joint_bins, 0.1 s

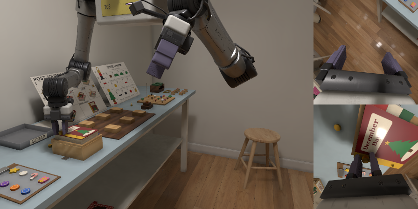R joints -1 19 -40 104 14 -91 -2, 309 -129 100, 1 0 -100, -69 72 -1, 23. L joints -18 29 26 143 43 -94 144, 330 380 383, 55 -8 -83, -63 -70 -34, 94. Torso joints 681. Base. Camera 758 720 443, -75 -61 -26, -63 78 -1

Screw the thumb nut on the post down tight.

136 136 115 128 137 133 96 62 128 128 128 128 128 128 128 255 128 128 128 128
